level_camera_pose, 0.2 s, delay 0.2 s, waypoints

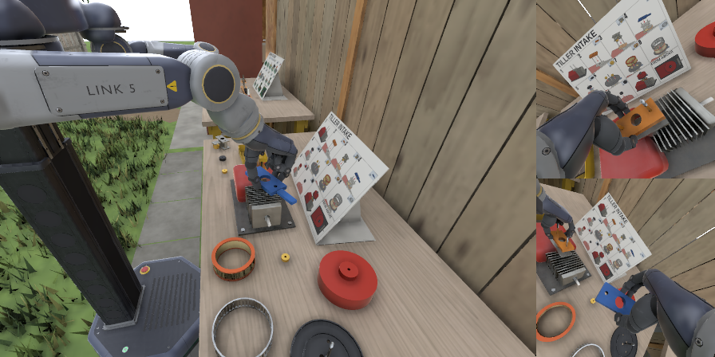R 3 275 404, 0 100 0, 80 0 60, 35, tips 15 21 124, 24 71 125, 7 71 125, -10 43 56, -22 42 51. L -27 438 730, 1 100 -4, -98 0 -22, 39, tips 16 -20 124, 24 -74 125, 6 -74 125, -10 -43 56, -22 -42 51. Base. Camera 606, 1 56 83, 100 -1 0
R501569351500600500580500560035t500500500i500500500m500500500r500500500l500500500 L493609433501600496402500478039t500500500i500500500m500500500r500500500l500500500 B500500500

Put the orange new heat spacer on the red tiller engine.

R501569351500600500580500560020t502522494i499488497m499491497 L493616433501600497402500479024t501484497i499508499m499507499l501501501
